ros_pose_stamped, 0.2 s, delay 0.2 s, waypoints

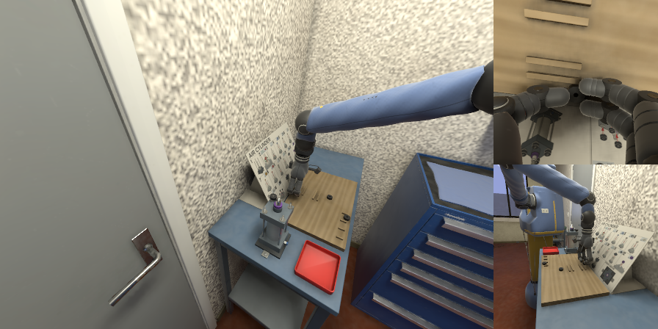R 826 -89 33, 1 -1 -100, -96 29 -1, 11, tips 0 -19 159, 15 13 160, -15 17 161. Base. Camera 145 14 618, 81 17 -56, 20 -98 0
pose: {position: {x: 0.8260, y: -0.0892, z: 0.0325}, orientation: {x: -0.595, y: 0.804, z: -0.004, w: 0.001}}
gripper: {position: 0.0114}
thumb: {thumb_x: 0.0000, thumb_y: -0.0191, thumb_z: 0.1589}
index: {index_x: 0.0152, index_y: 0.0130, index_z: 0.1598}
middle: {middle_x: -0.0152, middle_y: 0.0165, middle_z: 0.1607}
base: {forward: 0.0000, left: 0.0000, turn_left: 0.000}

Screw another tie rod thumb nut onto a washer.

pose: {position: {x: 0.8259, y: -0.0893, z: 0.0345}, orientation: {x: -0.594, y: 0.805, z: -0.002, w: 0.005}}
gripper: {position: 0.0000}
thumb: {thumb_x: 0.0000, thumb_y: -0.0137, thumb_z: 0.1557}
index: {index_x: 0.0152, index_y: 0.0110, index_z: 0.1583}
middle: {middle_x: -0.0152, middle_y: 0.0101, middle_z: 0.1582}
base: {forward: 0.0004, left: 0.0001, turn_left: 0.001}
